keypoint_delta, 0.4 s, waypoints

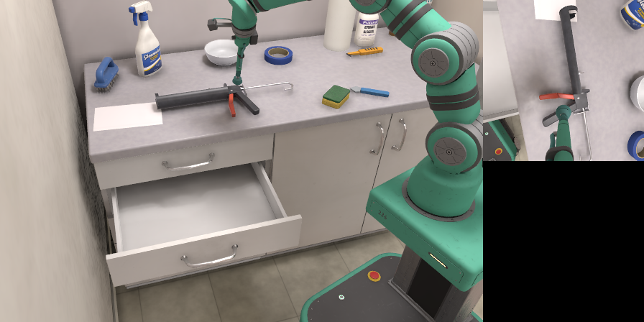R -5 778 1313, -8 96 27, -27 -28 92, 40. Camera 1713, 1 65 76, 100 -1 0

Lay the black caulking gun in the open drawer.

R485497585510499465509516469
